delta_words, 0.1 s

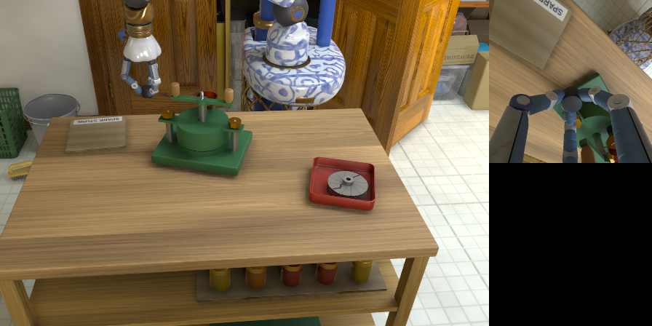R -244 606 1151, 0 100 0, 97 0 23, 22, tips 0 -18 145, 17 10 145, -17 9 145. Base. Camera 761, 1 59 81, 100 -2 0

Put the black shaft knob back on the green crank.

R right 25 up 60 near 11 ccw 10 close 15t500518491i477487486m522488487 B500500500
